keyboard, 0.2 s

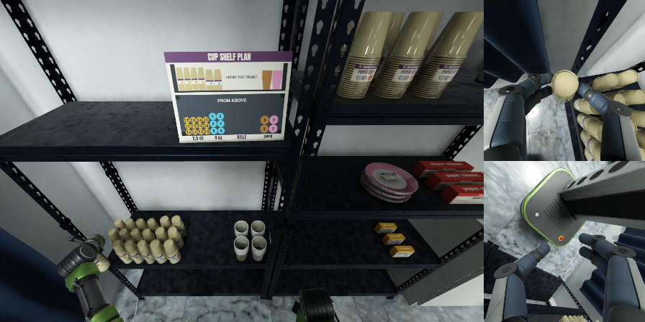R 176 855 107, -29 85 -44, -50 -52 -69, 44, tips 0 -31 145, 12 30 147, -12 30 146. L -657 789 378, -64 74 19, 26 -2 97, 33, tips 0 26 145, 12 -23 146, -12 -25 146. Base. Head 0 38. Camera 1597, 0 62 79, 100 0 0

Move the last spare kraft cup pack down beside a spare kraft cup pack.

L> a3 f32 w8 k1 q1 j1 x15
